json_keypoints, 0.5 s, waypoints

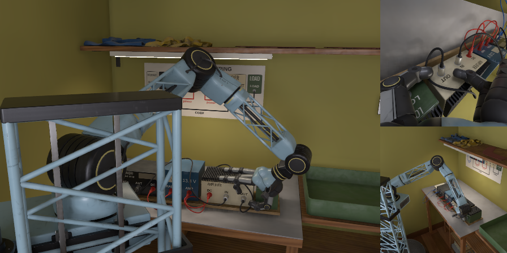R 296 -597 61, 61 35 -71, 44 60 67, 42, tips 0 -35 158, 30 124 157, 0 31 160, -30 125 157. Base. Camera -719 98 636, 88 -40 -24, -41 -91 1
{"arm": {"points": [223.4, -638.8, 146.3, 282.5, -615.3, 39.9, 309.9, -578.1, 81.5], "thumb": [0.0, -34.8, 157.8], "index": [30.3, 124.4, 157.2], "middle": [0.0, 30.7, 159.9], "ring": [-30.3, 124.6, 156.9]}, "base": [0.0, 0.0, 0.000]}

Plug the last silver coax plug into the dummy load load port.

{"arm": {"points": [220.1, -648.8, 267.3, 259.2, -653.2, 143.7, 306.6, -584.2, 195.5], "thumb": [0.0, -52.0, 176.2], "index": [30.3, 124.3, 157.3], "middle": [0.0, 49.7, 177.9], "ring": [-30.3, 124.5, 157.0]}, "base": [0.2, 0.0, 0.001]}
